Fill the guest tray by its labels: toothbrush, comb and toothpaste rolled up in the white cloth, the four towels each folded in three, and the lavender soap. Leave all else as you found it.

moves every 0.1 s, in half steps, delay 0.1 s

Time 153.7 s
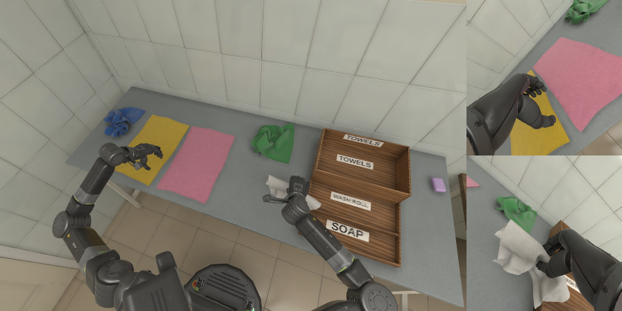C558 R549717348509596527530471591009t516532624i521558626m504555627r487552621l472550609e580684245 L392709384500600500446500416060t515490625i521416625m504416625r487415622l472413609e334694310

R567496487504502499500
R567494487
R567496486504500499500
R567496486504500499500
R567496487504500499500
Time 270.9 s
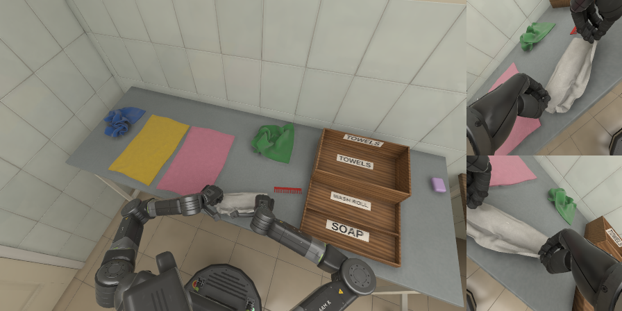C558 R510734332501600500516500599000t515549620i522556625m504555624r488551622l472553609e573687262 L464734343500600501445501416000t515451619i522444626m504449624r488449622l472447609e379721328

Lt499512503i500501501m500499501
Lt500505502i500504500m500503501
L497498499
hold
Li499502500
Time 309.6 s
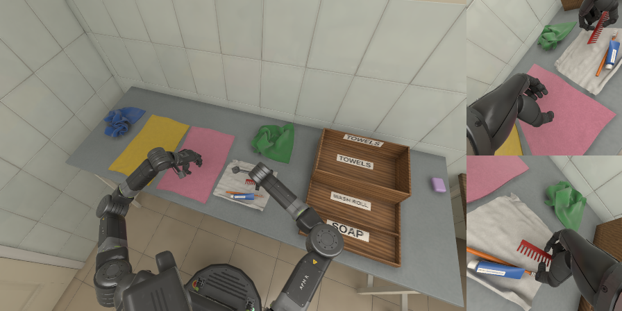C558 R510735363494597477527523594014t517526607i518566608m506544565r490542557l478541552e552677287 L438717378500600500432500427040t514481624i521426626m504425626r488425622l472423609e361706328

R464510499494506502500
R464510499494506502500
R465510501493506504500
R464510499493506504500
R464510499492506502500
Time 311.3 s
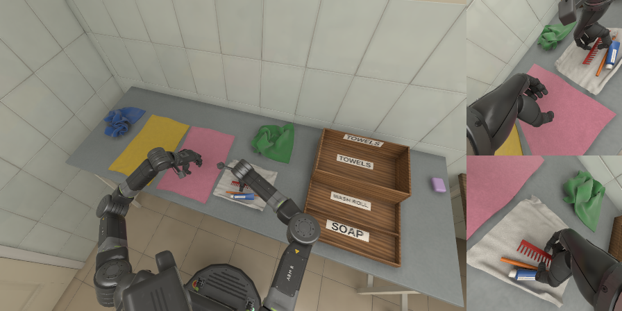C558 R494740363488594468534534588014t517526607i518566608m506544565r490542557l478541552e541679294 L438717378500600500432500427040t514481624i521426626m504425626r488425622l472423609e361706328

hold
R500500494498498501500
R497502484494492502500
R495502476490486503500
R494502475490486503500
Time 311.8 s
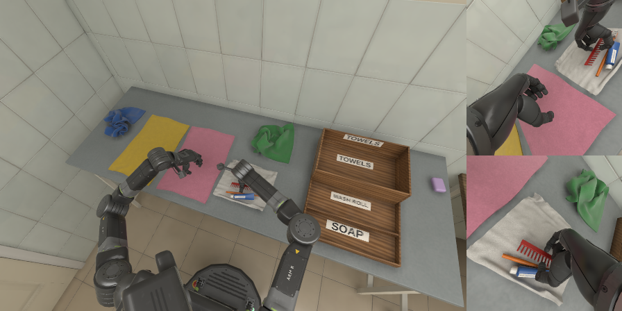C558 R493740361489593464529538588014t517526607i518566608m506544565r490542557l478541552e541680294 L438717378500600500432500427040t514481624i521426626m504425626r488425622l472423609e361706328

R495504476489486504500
R495504476489486504500
R494504481492488502500
R498506488496494501500
R501508496
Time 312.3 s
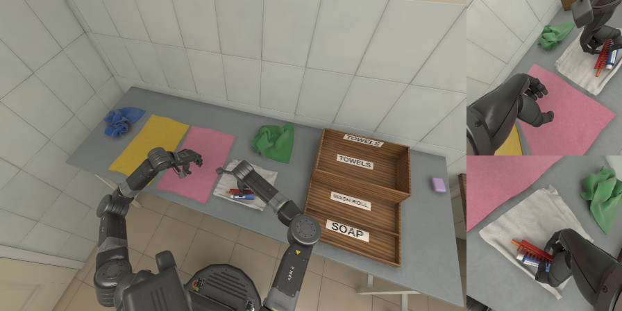C558 R492742356492589456519545587014t517526607i518566608m506544565r490542557l478541552e542682293 L438717378500600500432500427040t514481624i521426626m504425626r488425622l472423609e361706328

R501508497
R501508497
R501508497
R501506497
hold
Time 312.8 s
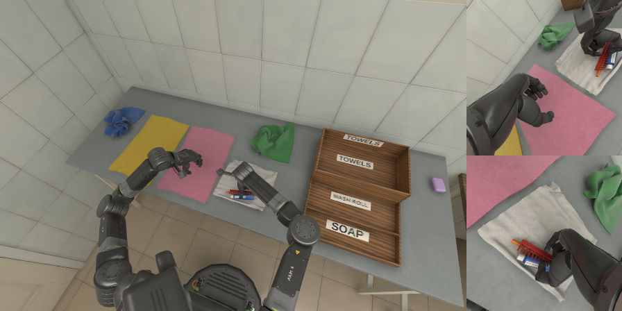C558 R492744356491589455519545587014t517526607i518566608m506544565r490542557l478541552e541683293 L438717378500600500432500427040t514481624i521426626m504425626r488425622l472423609e361706328

hold
hold
Rt500503499i500496498
Rt500501499i500498499
Rt500499500i500501500
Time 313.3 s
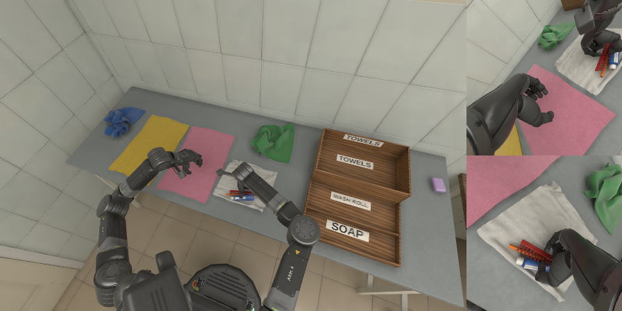C558 R492745356491589455519545587014t517526607i517566608m506544565r490542557l478541552e541683293 L438717378500600500432500427040t514481624i521426626m504425626r488425622l472423609e361706328

hold
Rt500498500i500502500
Ri500504500m500500503r500500502l500500502
Rm500500506r500499504l501498503
Rt500500499i500502499m500500506l501498503
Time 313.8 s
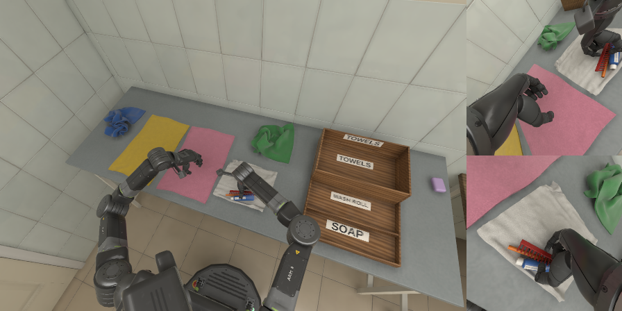C558 R492744356491589455519545587018t517524607i517570608m506544567r490542559l478541554e541683293 L438717378500600500432500427040t514481624i521426626m504425626r488425622l472423609e361706328

Rt500499499m500500505r500500504l500498503
R501496497t499496499i499503499m500500504r500501503l500499503
R501494497r500500502l500500502
Ri499503500r500500502l501500502
R501496497
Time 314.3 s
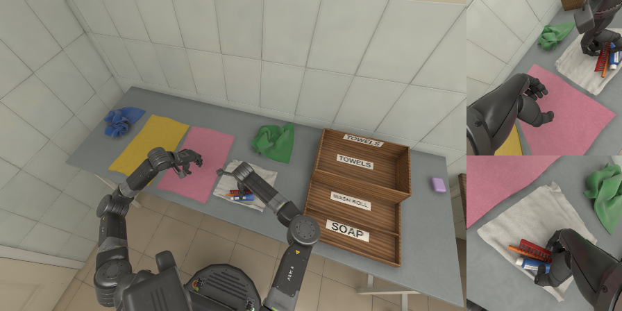C558 R492744356491589456519545587023t516520606i517573607m506544573r490541564l478539558e541683293 L438717378500600500432500427040t514481624i521426626m504425626r488425622l472423609e361706328

R501490497l500500502
R501482497r500499501
R501476497
R501474497m500500501r500499501
R499474498
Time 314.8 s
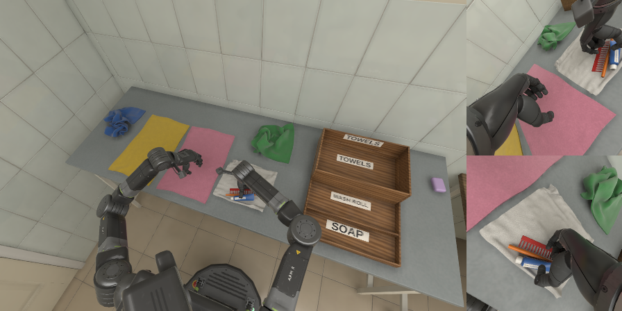C558 R492741356491589455519545587024t516520606i516574607m506544574r490541565l478539560e542682293 L438717378500600500432500427040t514481624i521426626m504425626r488425622l472423609e361706328

R499476498
R501476497
R503476497e502482499
R517476486508498500500
R533476473518498497500
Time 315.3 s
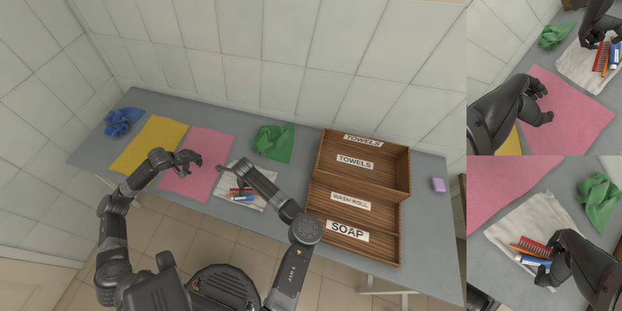C558 R493734355492590457518543588024t516520606i516574607m506544575r490540566l478539560e544677292 L438717378500600500432500427040t514481624i521426626m504425626r488425622l472423609e361706328

R547476462524496497500
R549478462526496496500
R547478462526496496500
R546480465524494497500i500501500
R546480465524494497500
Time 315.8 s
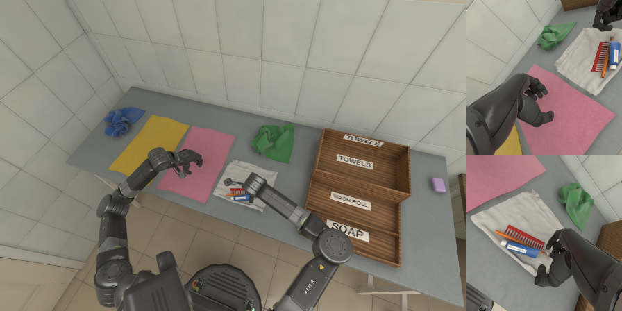C558 R504729348496597477517523596024t516520606i516574607m506544575r490540566l478539560e559675281 L438717378500600500432500427040t514481624i521426626m504425626r488425622l472423609e361706328

R547478462524496495500e553492435
R547478462524496495500e550492432
R546480465524496497500e546498431
R532488473516496497500
R513494488506498498500 L499498498
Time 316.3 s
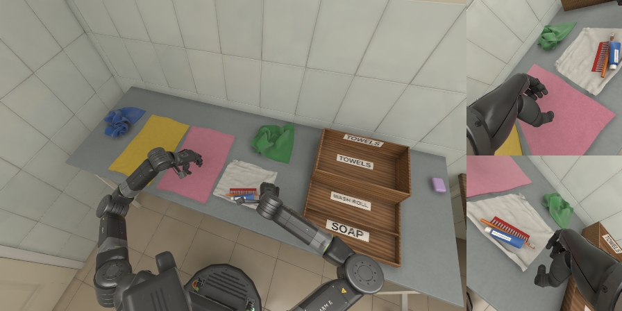C558 R517725340500600499513501599024t516520606i516574607m506544575r490540566l478539560e572674264 L438717377500600500432500427040t514481624i521426626m504425626r488425622l472423609e361706328

hold
R498500501
hold
hold
Rt500500501i500500501
Rt501497507i500505509m500500508r500499503
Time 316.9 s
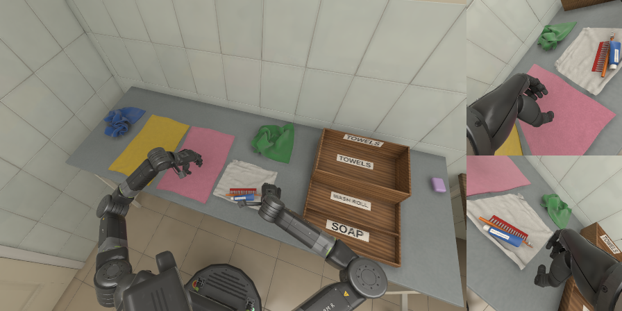C558 R517725339501600500512500599024t516520606i516575608m506544575r490540566l478539560e574674262 L438717378500600500432500427040t514481624i521426626m504425626r488425622l472423609e361706328

Rt502488515i501518516m499506527r500499519l502497508
Rt500478516i502527514m498532545r497520547l500506533
Rt497475510i503522507m498557541r496556552l496535548
Rt500480503i504517499m499556523r497561536l490563534
Ri503504500r500547510l492556512
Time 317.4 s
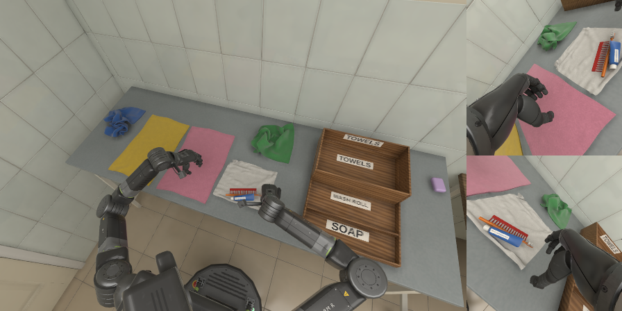C558 R517725339501600500512500599091t515493624i519604624m504593626r486585623l475569609e574674262 L438717378500600500432500427040t514481624i521426626m504425626r488425622l472423609e361706328

Rt500495499r501518499l498530496
Rr501509498l501511496
Rt498502501i500496502m500497500r500502499 Lt501499500m500501500
Rt499501501i500498501m500499500r500501499l500504498 L505500494
R497502499t499503501i500497501m500497500r500497500l500501500 L509504489502498499500r500501500l500501500
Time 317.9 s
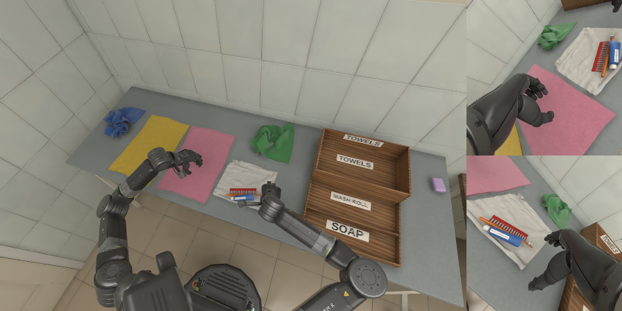C558 R517725339501600500512500599096t515489623i521604625m504604625r487605622l472601604e574674262 L438717378500600500432500427040t515481624i521426626m504426626r488425622l472423609e361706328

R497504497r500498500 L512508486
R497504497m500499500r500499500 L512508486500496500500i500501500
R497502497502502499500t500502501i500499500r500497500l500498501 L512506486
R495504497t500506502i500497501m500499500r500495500l500496502 L512508486500498500500m500501500
R494504495t500502500i500497500m500497500r500498500l500501500 L512508486500498500500t500499500
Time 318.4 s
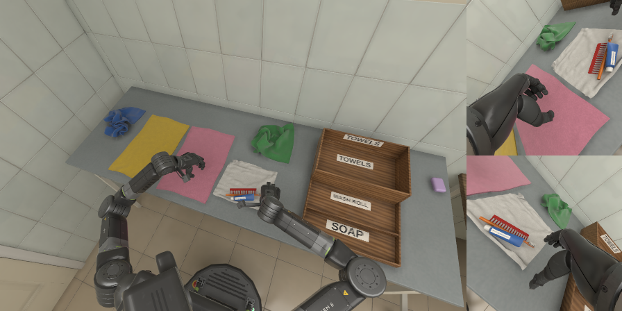C558 R516726339501600501513499599093t515493625i521601626m504603625r488600622l472600604e573675262 L442719374500600500434501425039t515480624i521427626m504426626r488426622l472424609e362708328

R497502497i500499500m500499500r500496500l500498501 L512508486500496500500r500501500
R497502497t500504501i500498500m500499500l500497501 L513506488l500501500
R495504497t500502500i500497500m500495500r500496500l500499501 L513508488500498500500i500501500
R495504497r500497500l500496502 L512508486500498500500t500499500
R497504497t500499499i500497500m500495500r500497500 L512508486502496499500m500501500r500501500
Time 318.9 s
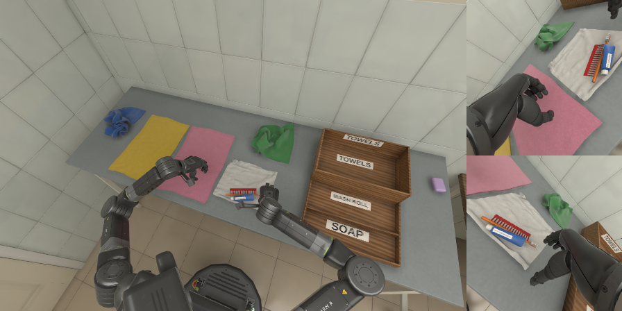C558 R515727339501600501513499599084t515497625i521596626m504597625r488595622l472598606e573676263 L445722371501600500436501424037t515479624i521428625m504427626r488427622l472425609e364710328

R496504495501502502500t500501499i500497499m500495500r500496500l500495502 L512508486l500501500
R494504495t500504500m500495500l500498501 L512508486500498500500i500501500
R495502497i500497500m500495500r500496500l500497501 L512506486500498500500t500499500
R497502499t500504500i500495500m500495500r500497500l500497501 L514506485500496500500m500501500e507500502
R497502497t500504500i500494500m500495500r500496500l501495502 L512508486
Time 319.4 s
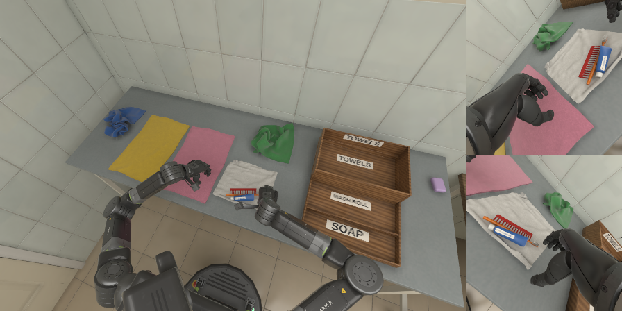C558 R514729338500600501514499599076t515500625i521592625m504591625r488590622l472593608e573677263 L448724368501600501437501422035t515478624i521429625m504428626r488428622l472426609e365712328

R497502497t500504500m500496500r500496500 L512508486500498500500r500501500
R495504497t500503500i500495500m500496500r500496500l500496501 L512508486500498500500l500501500
R495504497t500504500m500496500r500496500l500496500 L513508488500496500500i500501500
R497504497i500495500m500496500r500496500 L513508488t500499500l500501500
R497504497502502499500t500504500m500496500l500497500 L512508486502498499500m500501500r500501500
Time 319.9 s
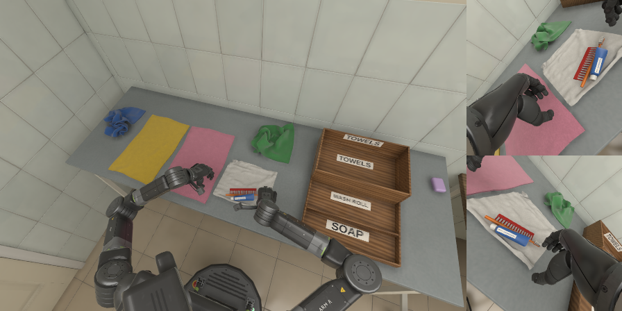C558 R513730338500600501514499599062t515506625i521583625m504584625r488584622l473585609e573677264 L452727365501600501440501420034t515478624i521429625m504429626r488429622l472426609e368713328

R495504497t500503500i500496500m500496500r500496500l500497500 L512506486502498499500l500501500
R494504495t500504500i500497500l500496500 L512508486500496500500i500501500
R495502497t500504500i500496500m500496500r500496500l500496500 L512508486t499499500
R495502497t500504500i500497500r500497500l500497500 L512508486500498500500m500501500
R495504497t500504500i500496500m500496500r500496500l500497500 L512506486t500499500l500501500
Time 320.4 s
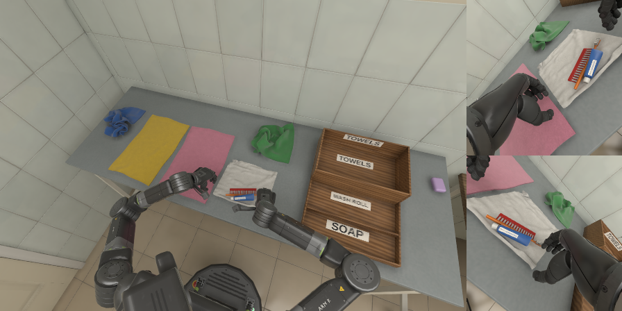C558 R512732338500600502515498599051t515511625i521578625m504578625r488579622l472580609e572678264 L456730361501600501442501419032t515477624i521430625m504430626r488430622l472427609e371716328

R497504497t500505500i500496500m500497500r500496500l500497500 L512508486500496500500t500499500
R497502497t500505500i500496500m500496500r500496500l500496500 L512508486t500499500r500501500
R495502497t500505500i500497500m500496500r500496500 L512508486i500501500
R495504497t500505500i500496500m500496500r500496500l500496500 L512508486502498499500t500499500l500501500
R495504497500502500500t500505500m500496500l500497500 L513508488502496499500m500501500
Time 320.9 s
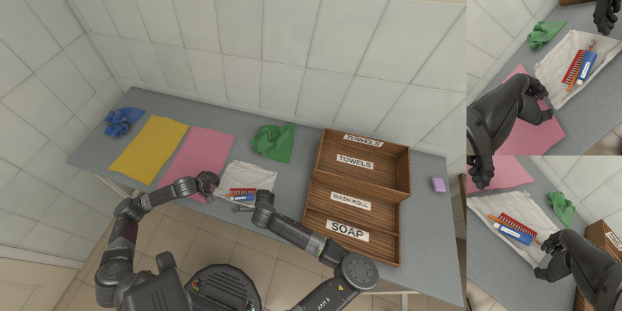C558 R511733338500600502515498599040t515518625i521573625m504573625r488573622l472576609e572679265 L459732358501600501443501418030t515476625i521431625m504431626r488430622l472428609e373717328

R495504497t500505500i500496500m500496500r500496500l500496500 L512508486t500499500r500501500
R495504497t500505500 L512506486500498500500
Rt500505499m500499500 L509504489500498500500
Rt500503500
Rt500501500
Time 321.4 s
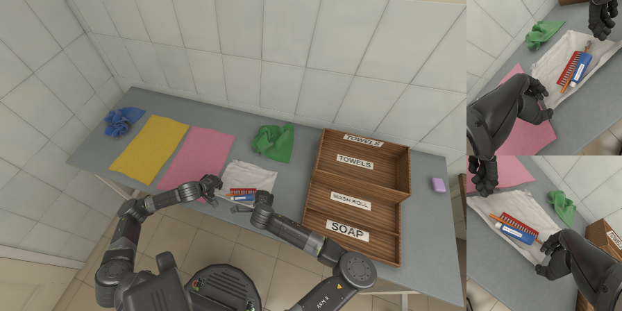C558 R511734337500600501516498599028t515525624i521569625m504569625r488569622l472571609e571680266 L462734356501600502446502416029t515475625i521431625m504432626r488431622l472429609e376720327

hold
R499498498
hold
hold
L498498501
R497498499
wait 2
R499500498 L499500498
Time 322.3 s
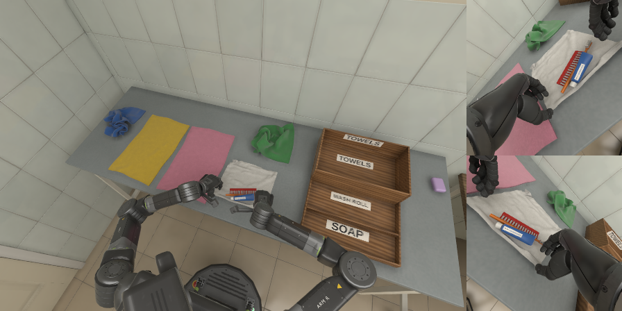C558 R510734337500600502516498599028t515525625i521569625m504569625r488569622l472571609e571680266 L462735356501600502446502416029t515475625i521431625m504432626r488431622l472429609e376719327

R499508498502500499500 L499510498
R499520498 L499520498502500499500
R499526496503500501500 L499526498
R497524499504500501500 L501526497502500499500
R497524499 L501526497502500499500
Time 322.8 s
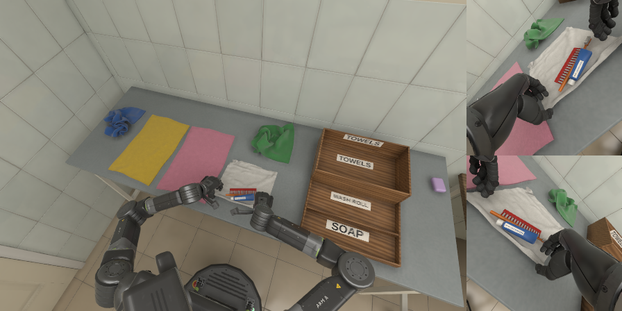C558 R510739337500600503516497599028t515525625i521569625m504569625r488569622l472571609e571682266 L462739356501600503446503416029t515475625i521431625m504432626r488431622l472429609e375721326

R499524498502500499500e497508503 L501522497503500497500
R499518498 L499516498
R499508498502500499500 L499510498
R499506498 L499506498
R499506498 L499508498
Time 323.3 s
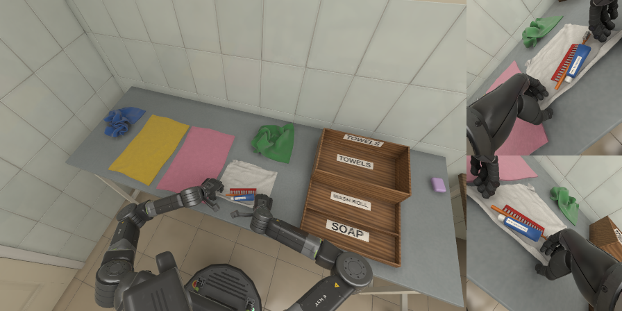C558 R510744337501600505516495599028t515525625i521569625m504569625r488569622l472571609e571685266 L462744356503600504446505416028t515475624i521431625m504432626r488431622l472429609e374724324

hold
hold
hold
Rt500501500i500499500m500498500r500498500l500498500 Lt500499500i500502500m500502500r500502500l500502500
Rt500504500m500499500 Lt500496499r500506500l500506500
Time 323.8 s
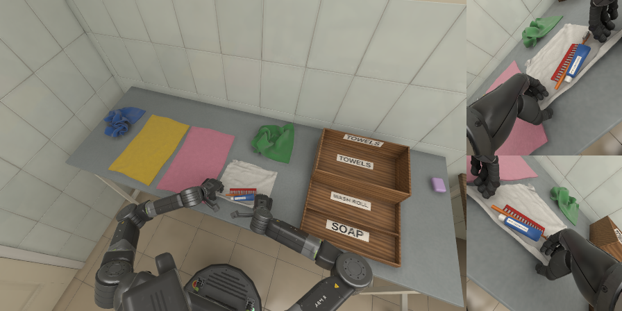C558 R510744337500600505516495599028t515526624i521569625m504569625r488569622l472571609e571685266 L462744356502600504446505416028t515474624i521432625m504432626r488431622l472429609e374724324

Rt501511497i500495499m500497499l500498500 L500508500t501490498i500505499m500503499l500506500
Rt502519495i500491498m500496499 Lt502483495i499508497m500504498r500505500l500505500
Rm500495499r500498500l500497500 Lt502483495i499508497m500504498
R501500502t502515495i500491498m500495499r500495500l500495500 Lt502482494i499509497m500505498l500502500
R500500500t501509497m500496499r500494500l500494500 L499502498r500501500
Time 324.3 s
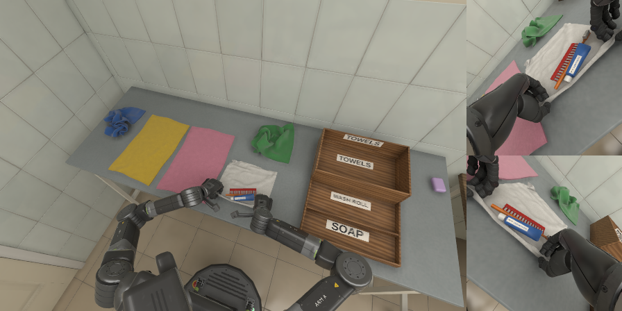C558 R510744338501600505516495599001t517545620i521559623m504562624r488565622l472567609e571685266 L462745356502600504446505416002t517456619i520441622m504438623r488438622l472436609e374724324

Rt500503499i500497499r500495500l500495500 Lt500494498m500503500r500501500l500502500
R499498498t499499501i500498500m500499500r500496500l500496500 Lt500497500i500504500r500502500l500502500
Rt499498501 Lt500495499i500505500m500502501r500503500l500502500
Ri500499500m500500501 Lt500496499l500502500
R500498500t500504499i500496499m500498500r500498500l501498500 L500502500t501491497i500508498m500504500r500503500l500503500
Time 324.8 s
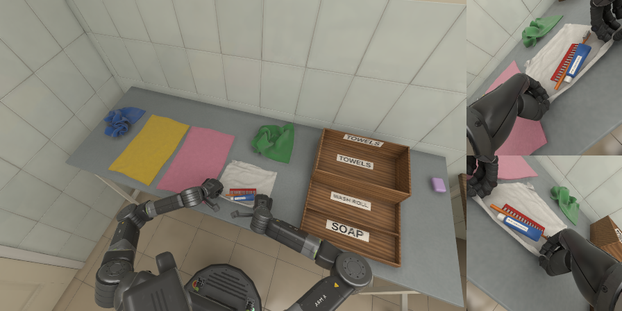C558 R510744338501600505516495599001t516543620i521558624m504561624r488559622l472561609e571685266 L462744356503600504446505416000t517456620i520442624m504441624r488441622l472439609e374724323

Rt501509497i500494498m500496499 Lt500492497r500503500l500503500
R500500500t502515493i500490496m500495498 Lt501486494i500511497m501505499l500503500
Rt503519490i499487495m500494498r500499500l500499500 Lt502481490i500514495m501505498r500502500
R500498500t503520490m500494498 L500504500t502480490i500515494r500502500l500502500
R499498503r500499500l500499500 Lt502479490i499516494m500504499r500502500
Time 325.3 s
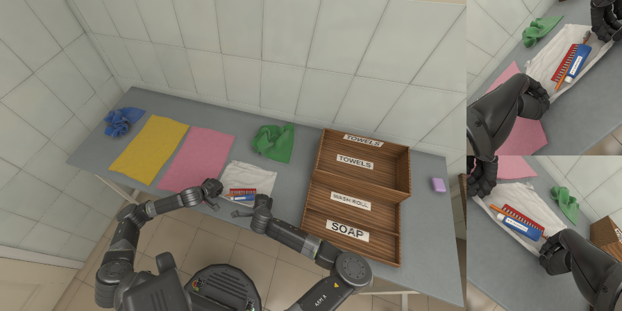C558 R510744338501600505516495599000t516545620i521558624m504558623r488557622l473559609e571685266 L462744357503600504446505416000t517455620i521442624m505446622r488445622l472443609e374724324

Rt503520490i499485495m500494498r500498500l500498500 Ll501502500
R500500500 L502504499m500504499r500502500
R500500500t503521489i500484494m500493498 Lt502478489i499518493m500505498r500502500l500502500
Ri500483494r500498500l500499500 Ll500502500
Rl500499500
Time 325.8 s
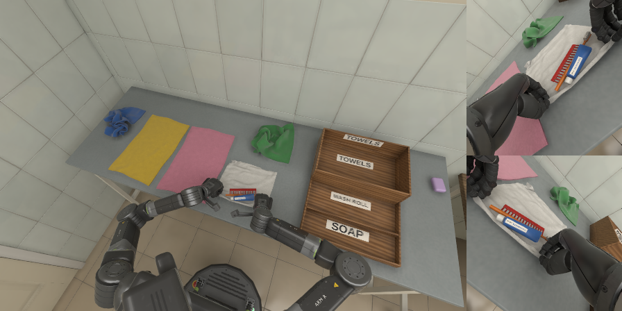C558 R510744338501600505516495599000t516546620i521558625m504557624r488555622l472557609e571685266 L463744357503600505446505416000t517454621i520442625m504447623r488447622l472445609e374724324

Rt503521489m501493497l500498500 Li500519493m500505498r500501500
Rt503522489i498483493m501493497r500499500 Ll500501500
Rr500499500 Lt503477488
R500498500498500501500 L499502498497500503500i499519492m501505498r500501500l500501500
R500492500496500501500t504522488i500482493m501492497l500499500 L500496500
R501486502496500501500r500499500 L501490502497500503500t502476487i499520492m501505498r500501500l500501500
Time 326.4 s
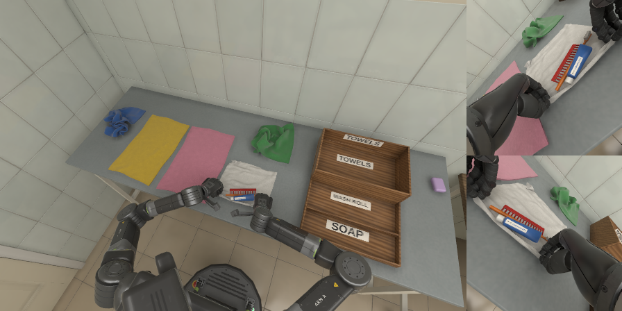C558 R510744339500600503516497599000t515547621i520558625m504556624r488553622l472555609e571685266 L463744357502600503446504416000t517454622i521442626m505448623r488449622l472447609e375724324

R501482502496500501500 L501486502497500503500
R501482502496500501500t503523488i498482492m500492496 L500482500496500501500r500501500
R501484502496500501500 L500482500496500501500i493519492m500505498r500501500l500501500
R501484502496500501500 L501482502496500501500t501478488
R501484502496500501500i499481492r500499500l500499500 L503484501496500501500r500501500
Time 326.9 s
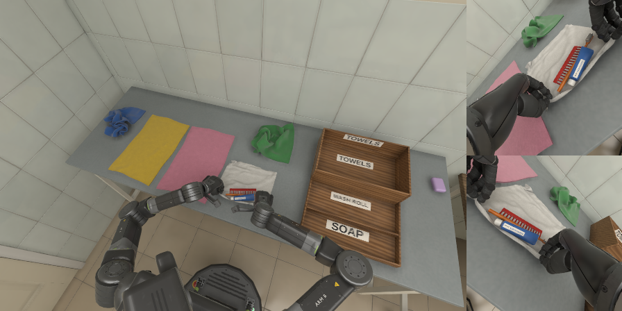C558 R511740339499600500516500599000t515547621i520558625m504556625r488552622l472554609e570682267 L463740358500600500446500416000t517451621i525443626m505450623r488450622l472448609e377722326

R501484502496500501500 L501484502497500503500i494519492m500505498l500501500
R501484502496500501500m501491496 L500484500495500504500i495520491
R501484502496500501500 L500482500
R501484502496500501500 L501484502496500501500i501523490
R500486500t505523487 L500488500
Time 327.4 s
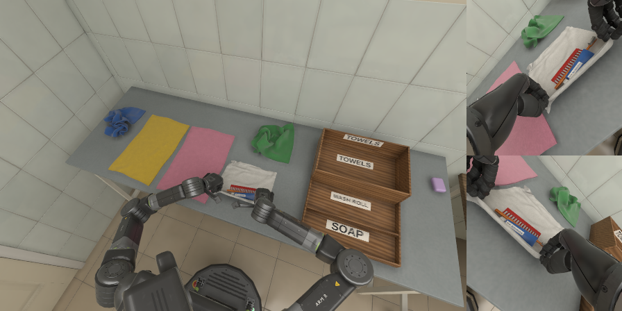C558 R511736340498600496516504599000t514547621i519559626m504556625r488551622l472553609e570680268 L463736358498600496446496416000t515451621i518441627m504450623r488451622l472449609e379719329

hold
hold
hold
hold
hold
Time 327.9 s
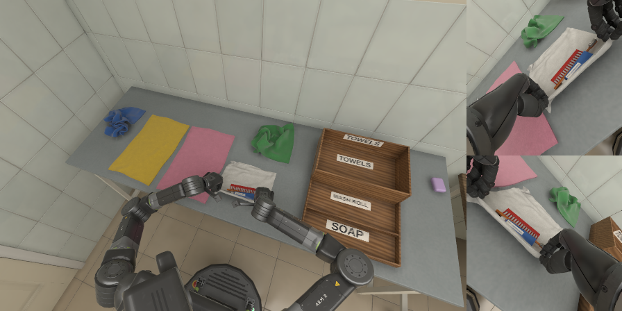C558 R511735340498600496516505599000t515547621i518559626m504556625r488551622l472553609e570680268 L463736358498600495446495416000t515451621i516440627m504450623r488451622l472449609e380719329

hold
hold
hold
hold
R501496504496500501500 L501494504498500501500
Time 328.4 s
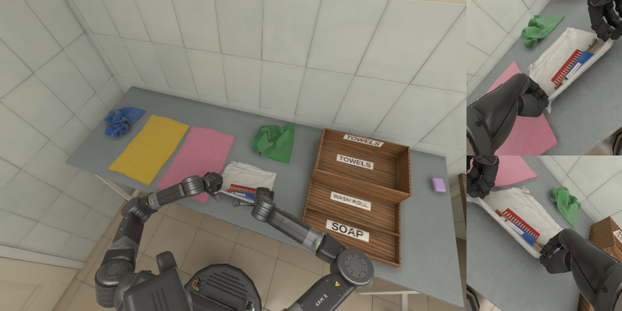C558 R511735340498600496516505599000t515547621i518559626m504556625r488551622l472553609e570680268 L463736358498600495446495416000t516451621i517440627m504450623r488451622l472449609e380719329

R504492507494500502500 L502492508494500502500
R503490510494500502500 L503490510493500504500
R502490508494500502500 L502492508495500504500
R502490508494500502500 L504490507494500502500
R502490508494500502500 L504490507494500502500
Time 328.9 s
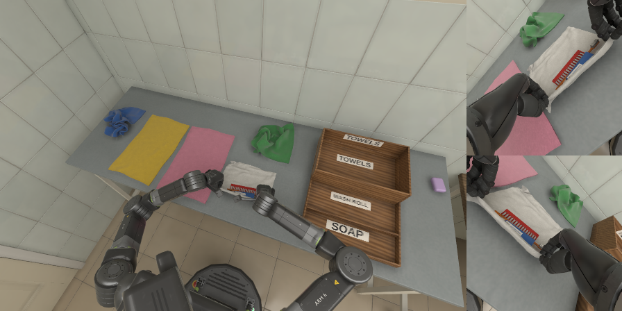C558 R512734342496599490516510598000t515547621i518559626m504556625r488551622l472553609e569679269 L464734360496599491446490417000t516451621i517440627m504450623r488451622l472449609e382718330

R503490510494500502500 L502490508494500502500
R505490509494500502500 L502492508494500502500
R504492507495500504500 L502492508494500502500
R502492508495500504500 L504492507494500502500
R503494510492500502500e494490508 L505492509493500504500
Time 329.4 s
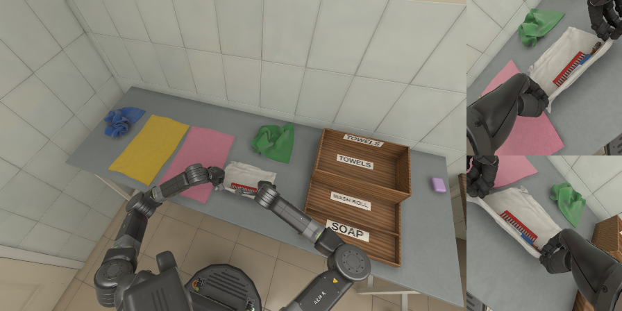C558 R513732345494599485515516597000t515547621i518559626m504556625r488551622l472553609e568678271 L465732363494599484446483417000t516451621i517440627m504450623r488451622l472449609e386715333

R503494510492500502500 L504494511493500504500
R504496511492500502500 L504496511492500502500
R505496511492500502500 L503498510492500502500
R505496511490500503500 L503496510490500503500
R503496510491500505500 L505496511490500503500
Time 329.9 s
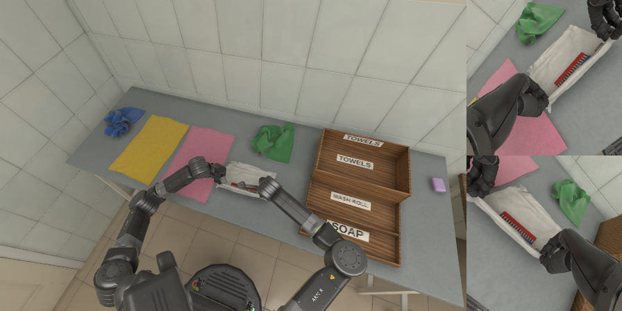C558 R514732348491597478515524596000t515547621i518559626m504556625r488551622l472553609e566676273 L466732365491597478447476419000t516451621i517439627m504450623r488451622l472449609e389713334

R503496510493500504500 L504496511493500504500
R505498509492500502500 L503498510493500504500r500501500
R504498511492500502500 L503496510492500502500
R503496510492500502500 L503496510492500502500
R502496506494500502500 L502496506
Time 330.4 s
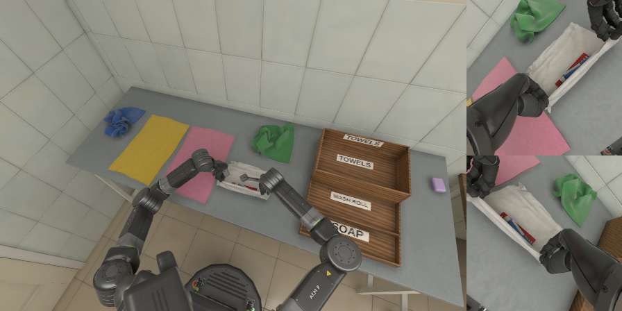C558 R515731351488595470514531594000t515547621i518559626m504556625r488551622l472553609e563677276 L467731368488595470448468421000t516451621i517439627m504450623r488452622l472449609e394711336

L502498499498500501500
L499498498
hold
hold
hold
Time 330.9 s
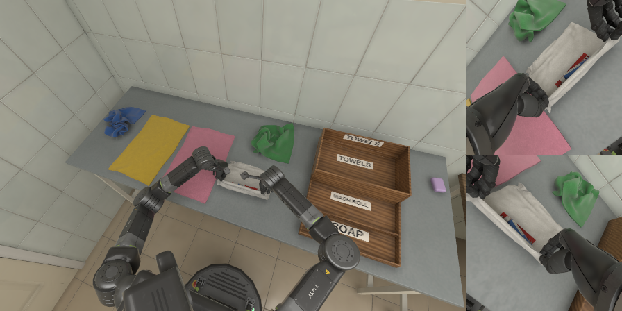C558 R515731351488594468514533593000t515547621i518559626m504556625r488551622l472553609e562677277 L468731369488594468448467422000t516451621i517439627m504450623r488452622l472449609e395710336

L499498498
R503500501 L501500502498500501500
R505502511494500502500 L504502511494500502500
R508506520489500504500 L508506520491500505500
R510508524489500504500 L510508524489500505500
R510508524489500505500 L510508524489500504500
